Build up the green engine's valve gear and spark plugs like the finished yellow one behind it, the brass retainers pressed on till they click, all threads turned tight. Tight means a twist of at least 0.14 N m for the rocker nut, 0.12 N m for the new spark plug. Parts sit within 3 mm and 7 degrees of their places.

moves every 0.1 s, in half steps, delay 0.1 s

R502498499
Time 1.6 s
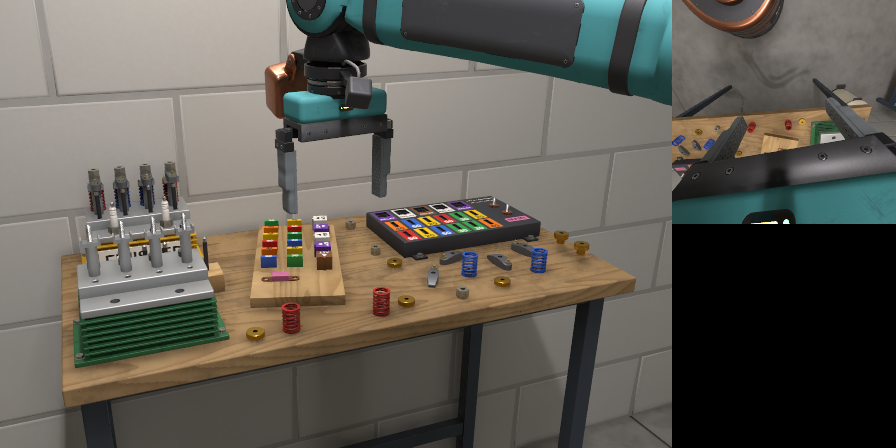C520 R498563440500600500413500450110

B504499500
B514496500
B528492500
B541488500
B550485500
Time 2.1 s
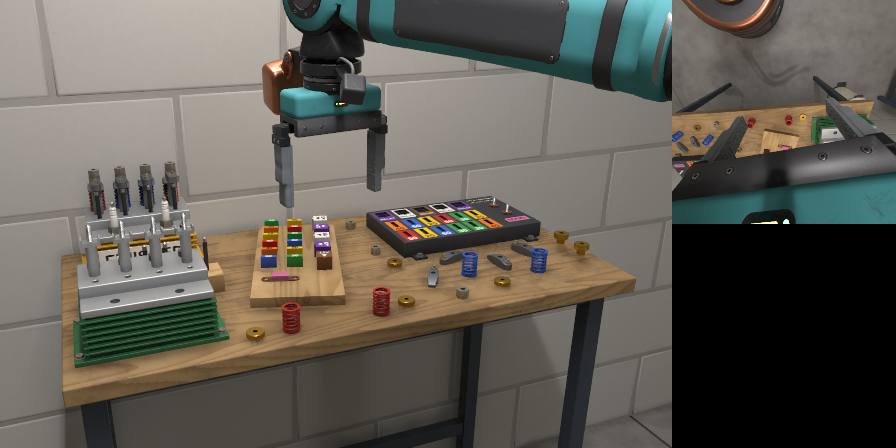C520 R496563451500600500413500450110

B556483500
B559483500
B558483500
B553484500
B545487500
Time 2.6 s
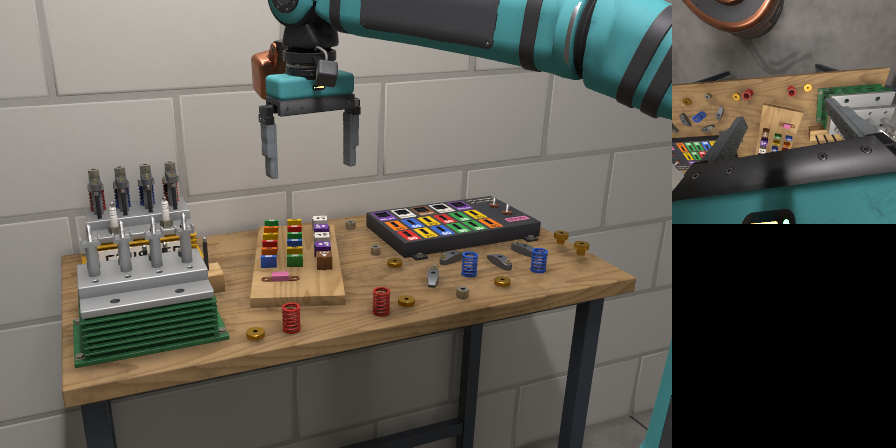C520 R488563482500600500413500450110

B534490500
B521494500
hold
hold
hold
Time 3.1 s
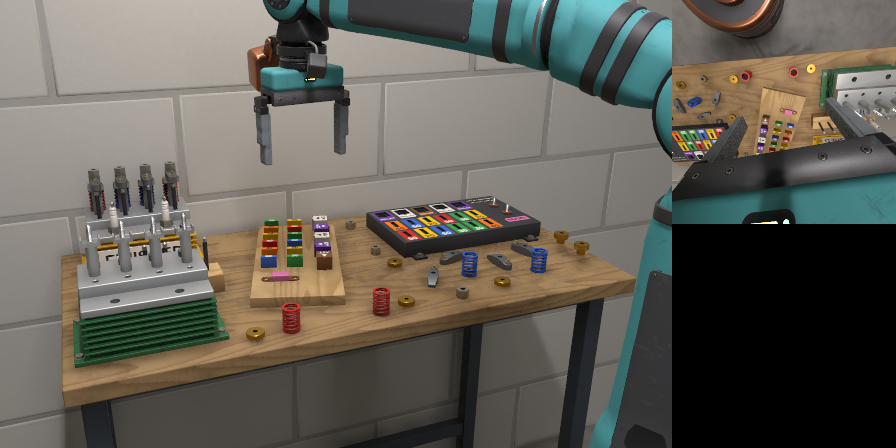C520 R486563491500600500413500450110

hold
hold
hold
hold
R502482499
R504470499500500500460
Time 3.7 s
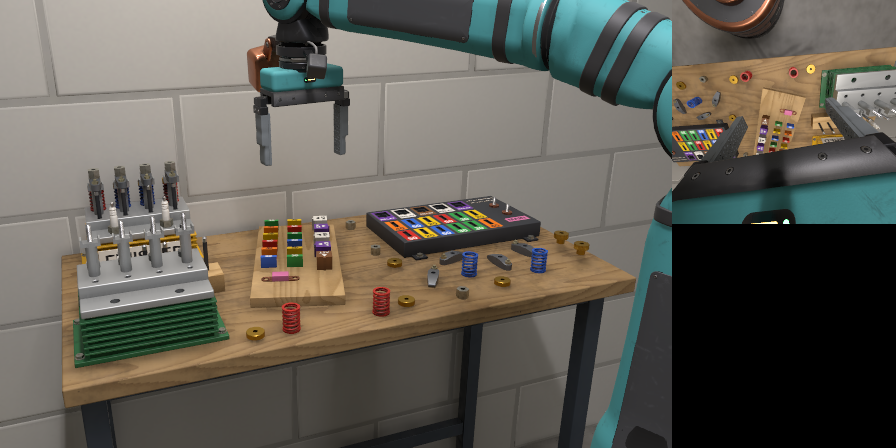C520 R486563491500600500413500450110

R514470502500500500460
R527488506500500500460
R545524509500500500470
R561560514
R573596515
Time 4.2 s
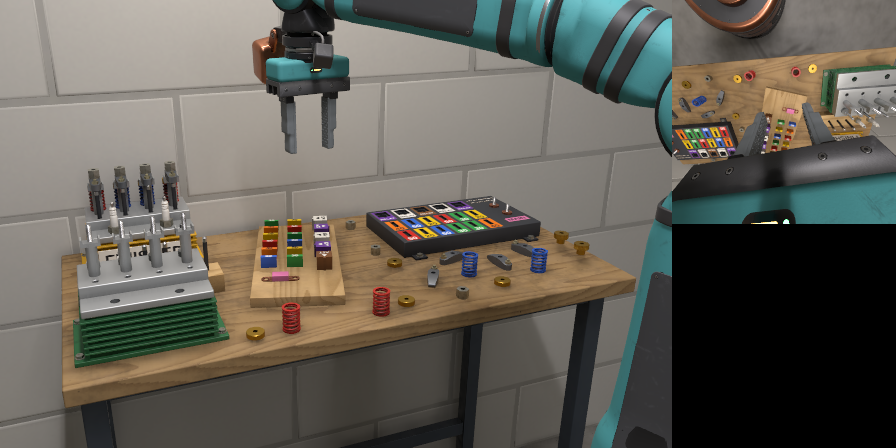C520 R489560492500600500413500450048

R580620518
R584636519
R584644519
R582648518
R576648517
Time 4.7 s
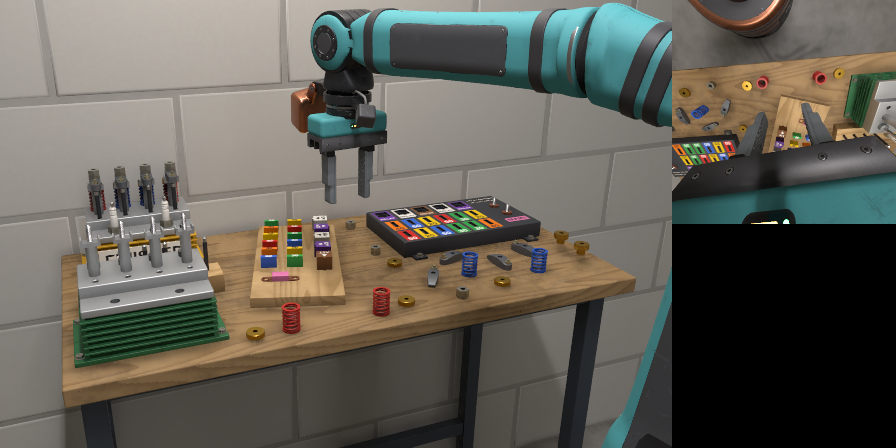C520 R505586496500600500413500450048

R565640513
R551628511
R534604506
R520580502
R511548499
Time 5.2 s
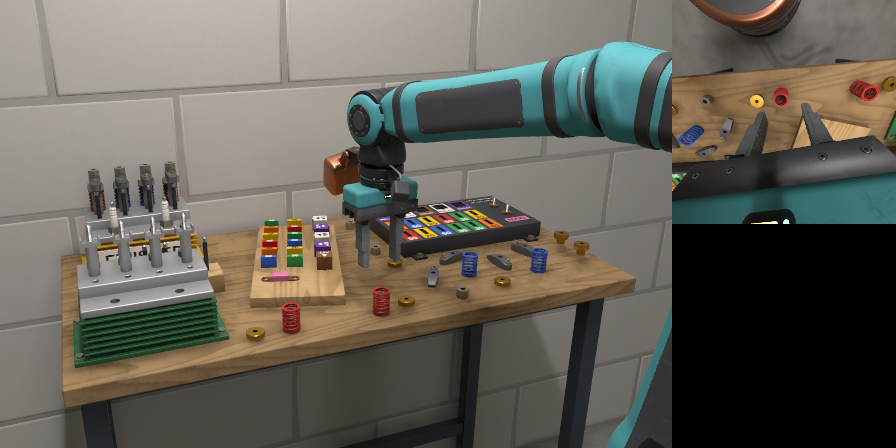C520 R515610499500600500413500450048

hold
hold
hold
hold
hold
hold
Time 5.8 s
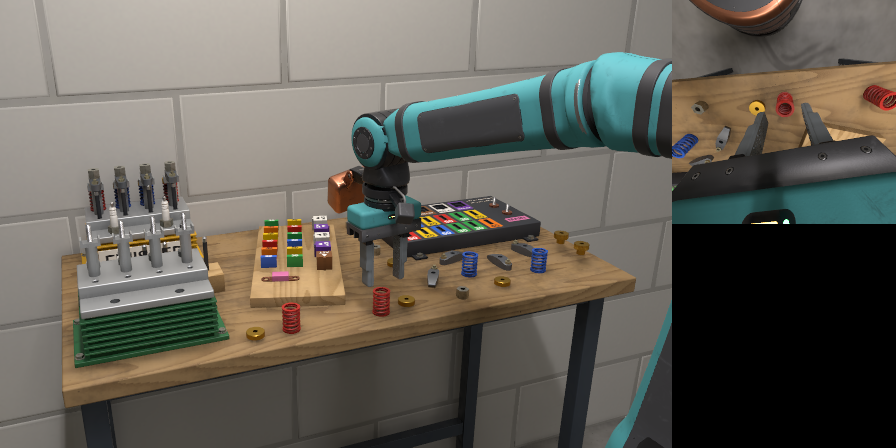C520 R517616499500600500413500450048

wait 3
R500516500
R498534499
R498546499
R498544499
R500530500499500502500
hold
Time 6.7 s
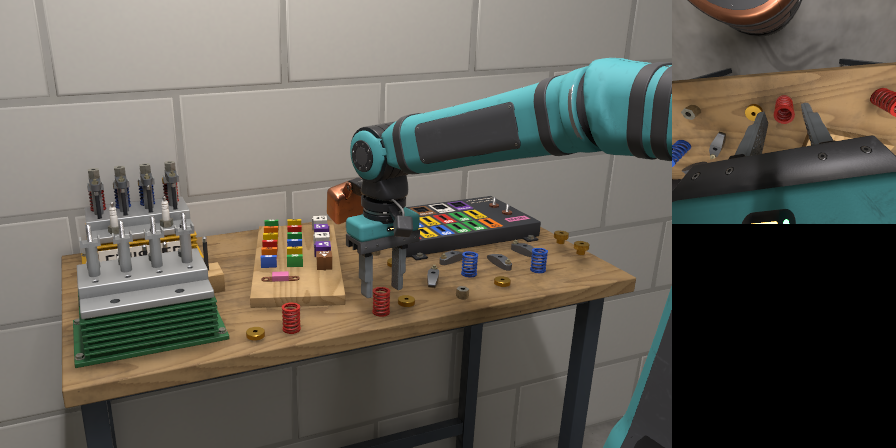C520 R516622499500600500413500450048

hold
hold
hold
R501498498500500500460
R501498498500500500460
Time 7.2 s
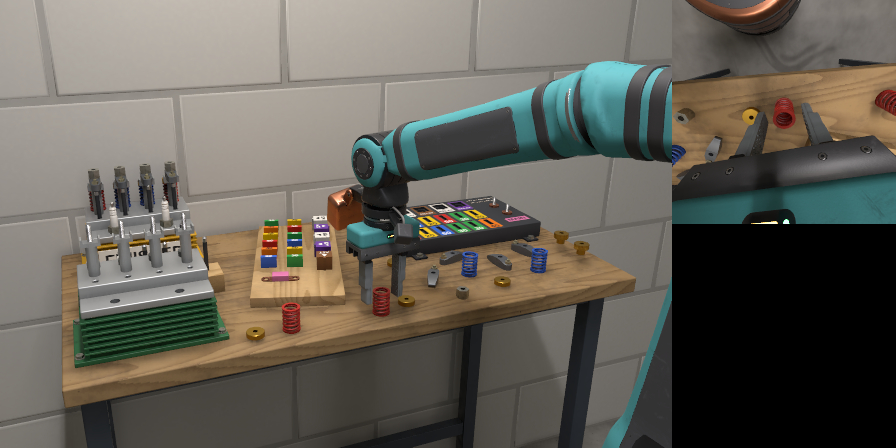C520 R516624499499600500413499450048

R501498498500500500460
hold
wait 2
R502478499
R502452499
R502410499
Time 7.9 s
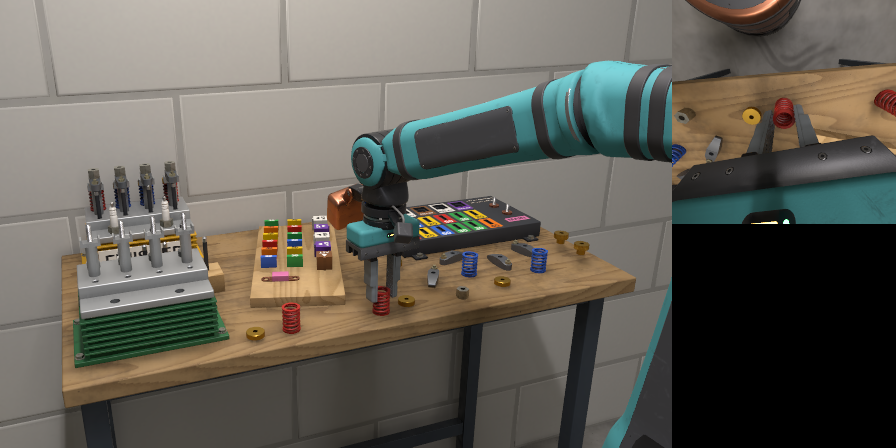C520 R516623499500600500413499450028

R501376498
R496354499
R487350496
R456360493500502500500
R424374490
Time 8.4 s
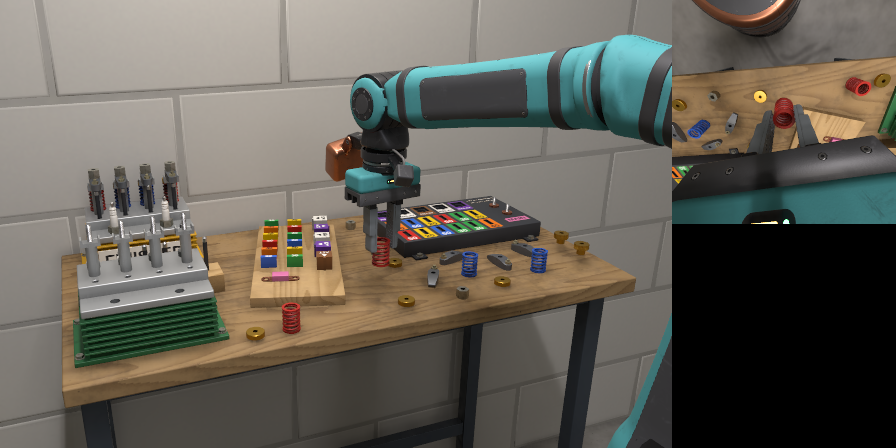C520 R515599499499600500413499450028

R386394485500504500500
R359412483500506500500
R339432479500506500500
R332446477498508499500
R325456477
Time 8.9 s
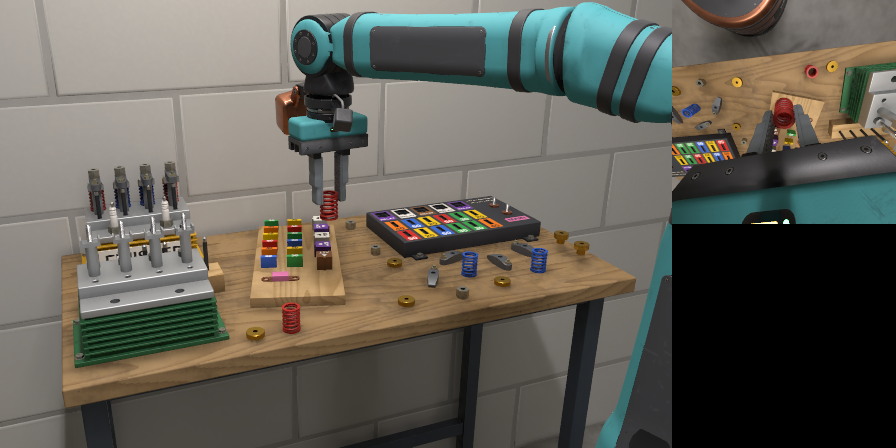C520 R488579496500600500412500453028

R323462476499508502500
R321464476499508502500
R323464476499508502500
R323464476
R323464476499506502500
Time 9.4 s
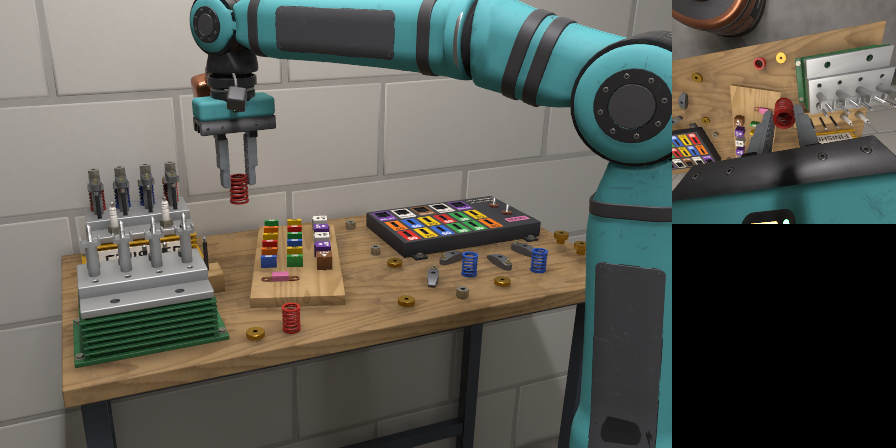C520 R458573493500600500410500457028

R323464476499506502500
R323466476499508502500
R327474478500508500500
R335486480
R359506483500506500500
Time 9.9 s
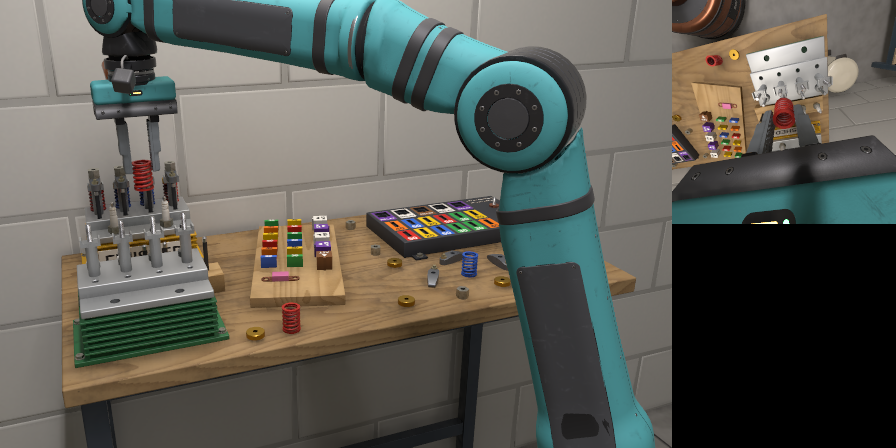C520 R423567489500600500408500461028

R388526485
R428540489
R462546493499502502500
R486536498
hold
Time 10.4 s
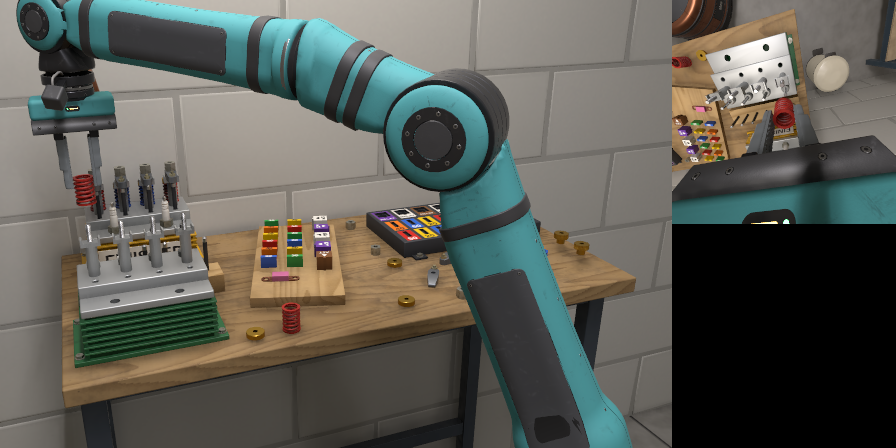C520 R405574486500600500407500464028

hold
hold
R502498499
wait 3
R504496499
hold
hold
R504508499
R504524499
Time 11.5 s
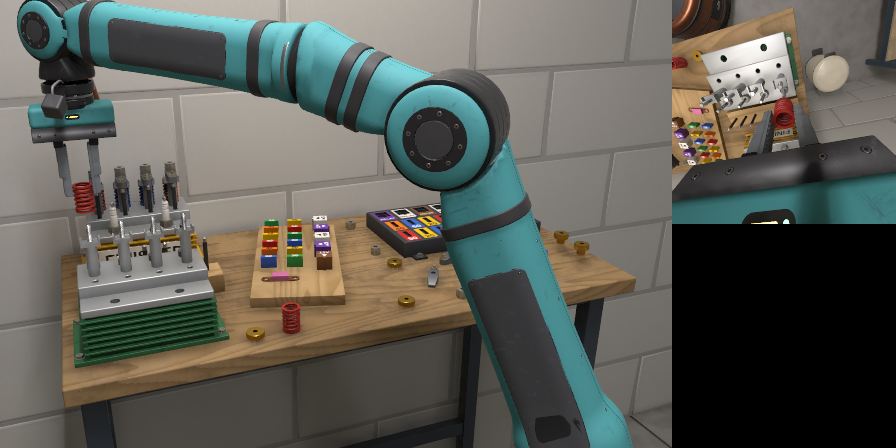C520 R405575487500600500407500464028

R505542497
R502558499
R502566499
R502572499
R502570499
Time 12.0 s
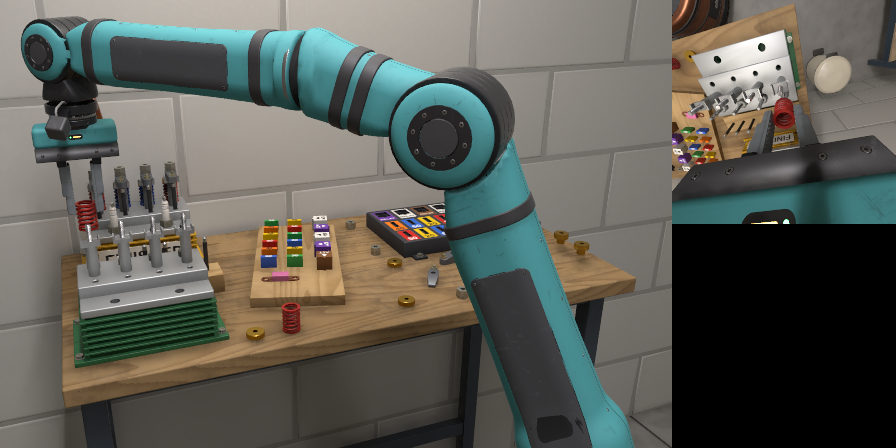C520 R405583486500600500407500464028

R502566499
R502556499
R504544499
R504528499
hold
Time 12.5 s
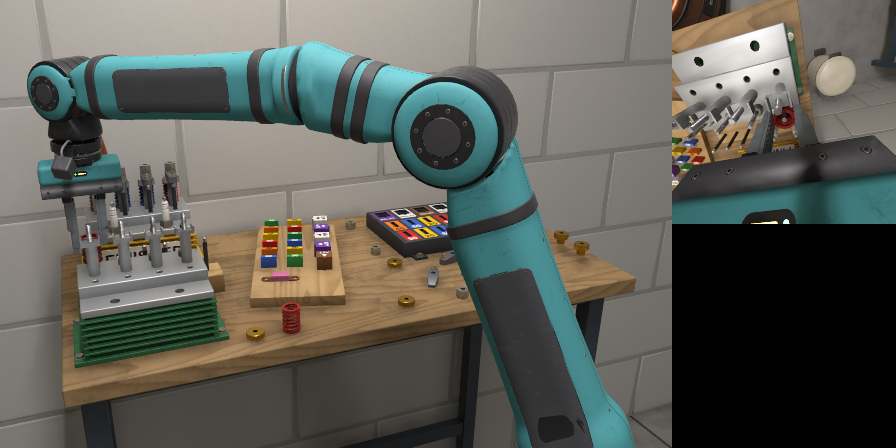C520 R405596486500600500407500464028

hold
hold
hold
R502496499500500500510
hold
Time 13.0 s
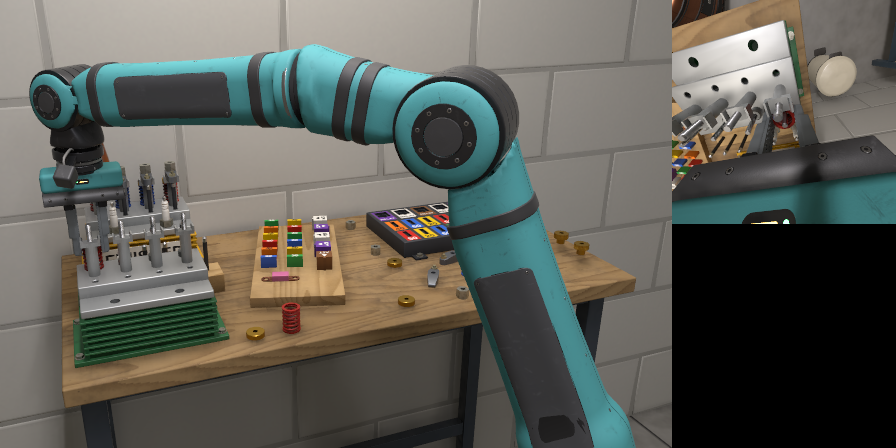C520 R405598486500600500407500464028

hold
hold
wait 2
R502474499
R504450499
R506416500
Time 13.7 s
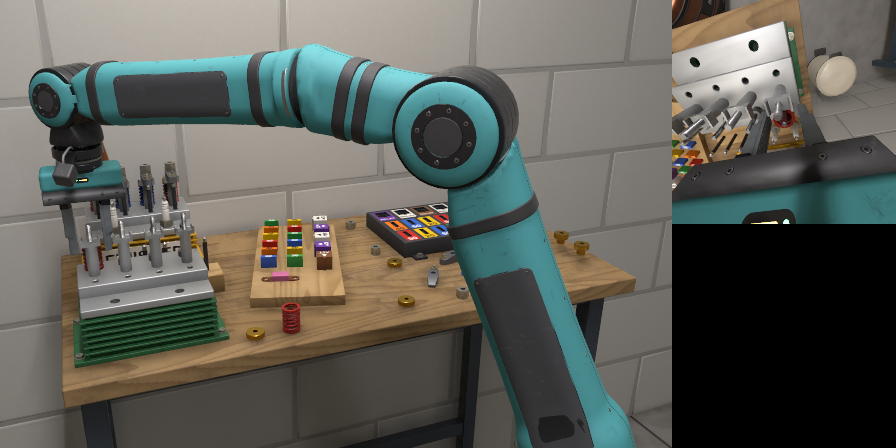C520 R405597486500600500407500464038

R515396500500500500510
R540398499
R571416498
R616448497
R651476497
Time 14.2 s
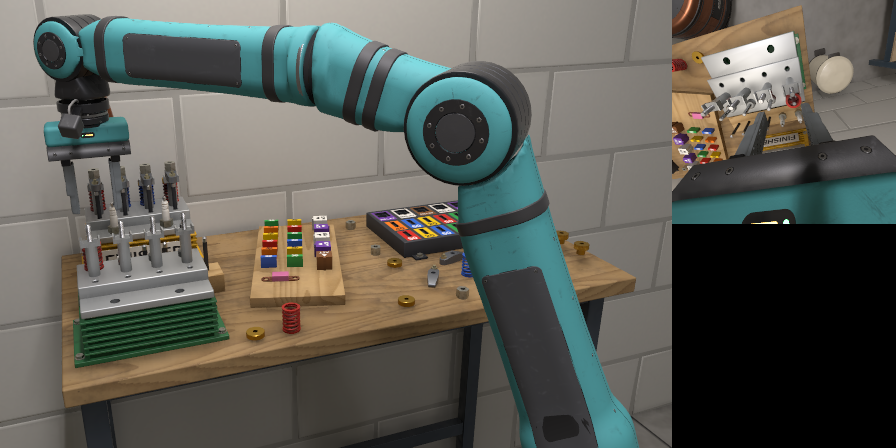C520 R413579486500600500407500464048

R674504498
R683522496
R685536497
R683544496
R681552496
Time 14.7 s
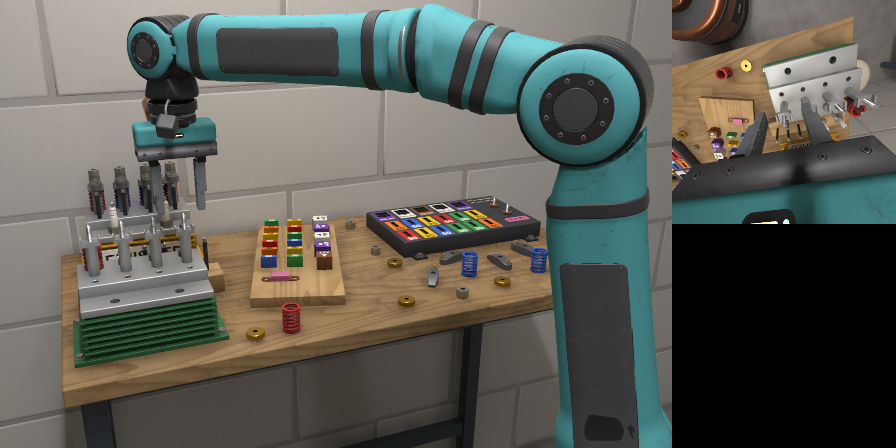C520 R444582486499600500407499464048

R676564496
R660582496
R639600496
R599614498
R561620497
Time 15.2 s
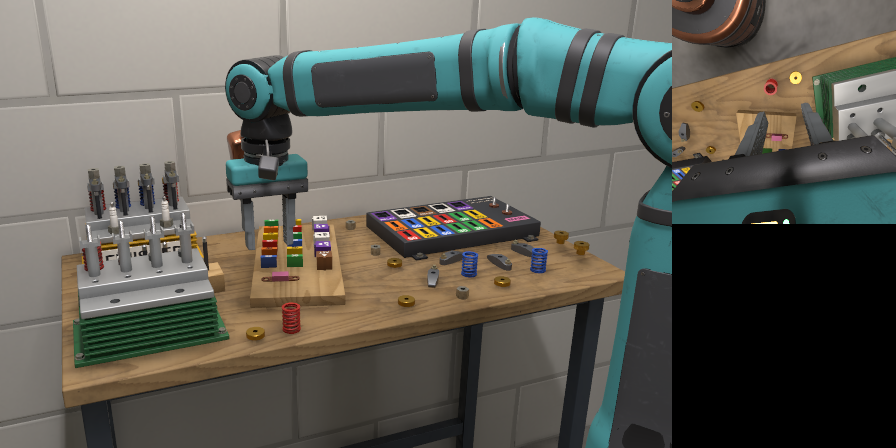C520 R475597485499600500407499464048

R532608499
R513586498
R507554498
hold
hold
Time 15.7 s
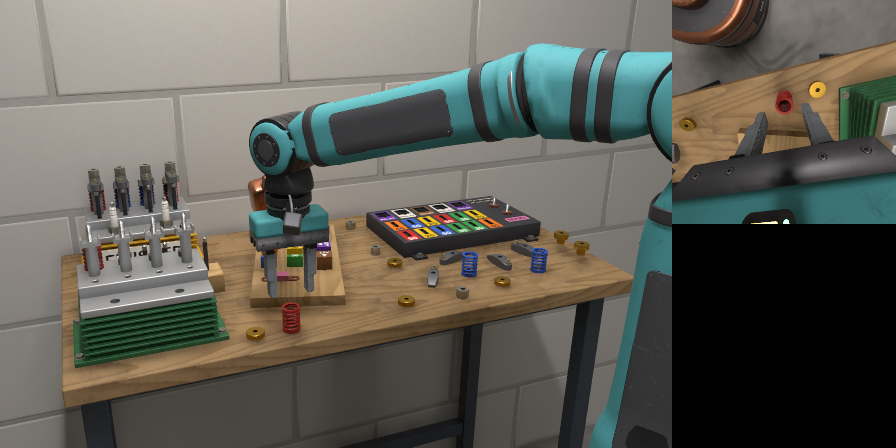C520 R480615485500600500407500464048

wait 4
R500498500
R498498499
hold
hold
hold
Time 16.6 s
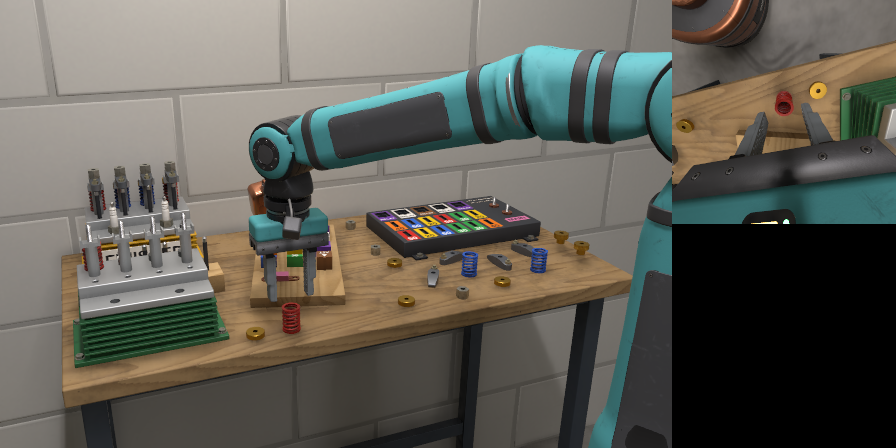C520 R480616485500600500407500464048

hold
R502516499
R502534499
R502546499
R502546499
R502532499
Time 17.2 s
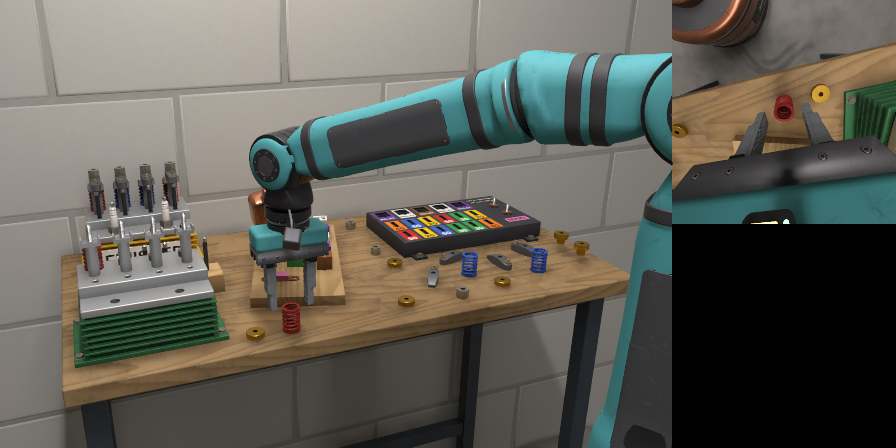C520 R480621485500600500407500464048

hold
hold
hold
R502500499500500500460
R502498499500500500460
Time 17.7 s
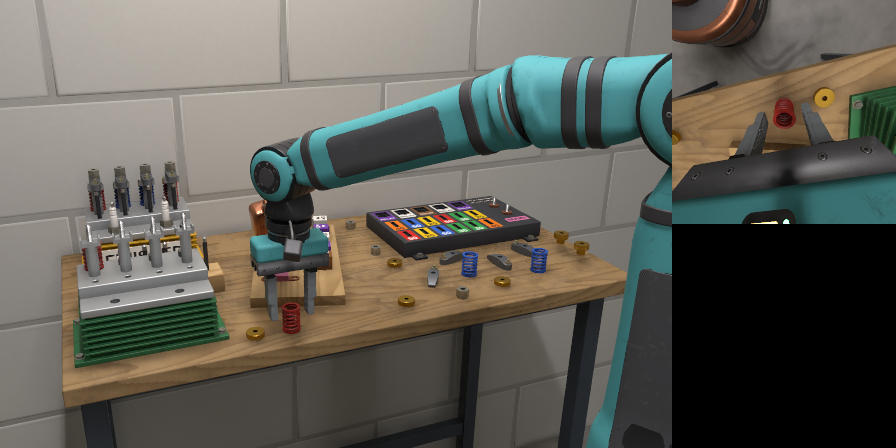C520 R480624485500600500407500464047

R502498499500500500463
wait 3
R500478500
R498456499
R486420504
R471390508
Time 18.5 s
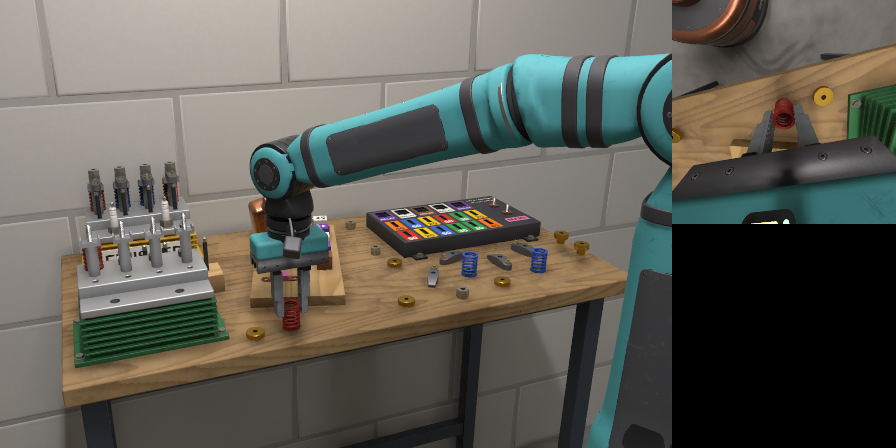C520 R480621485500600500407500464028

R447370517
R427362522
R410364529
R399368532
R390374534
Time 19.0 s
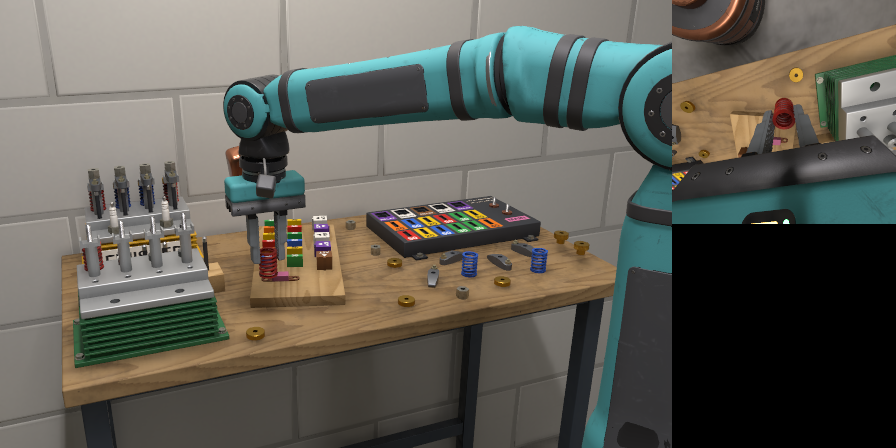C520 R468597489500600500407500464028

R383380534
R385392535
R392408534
R405436530
R422466525
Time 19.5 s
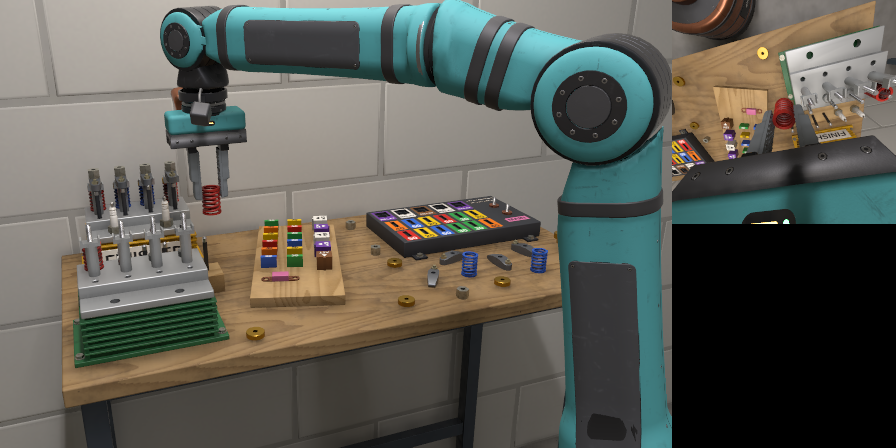C520 R448577495500600500407500464028

R447506516
R470540510
R486556504
R496556501
R500540500
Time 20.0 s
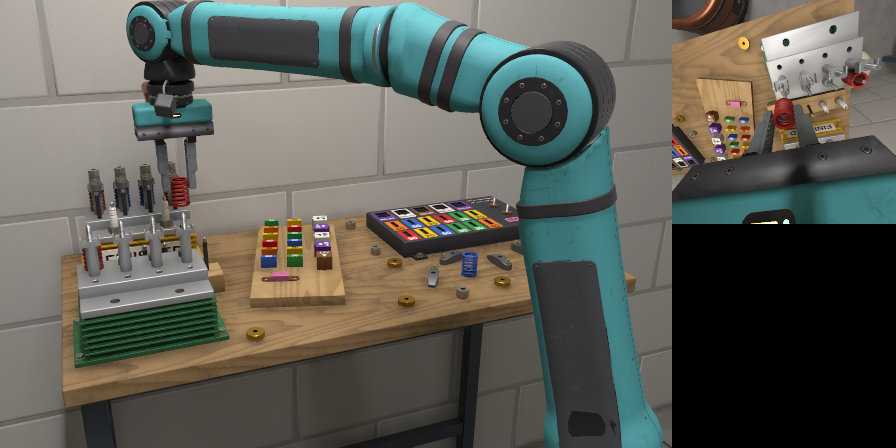C520 R437578499500600500407500464028

hold
hold
hold
hold
hold
